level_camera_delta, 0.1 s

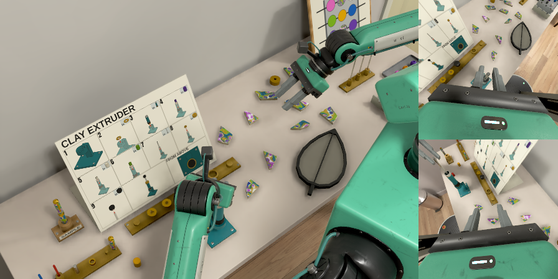R 203 990 948, -67 70 -23, -33 -1 94, 41. L 23 1021 689, 25 71 65, 93 0 -36, 20. Base. Camera 2044, 0 78 63, 100 0 0

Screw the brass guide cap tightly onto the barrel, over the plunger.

R500500502500499499513 L490474498500498500500 B500500500
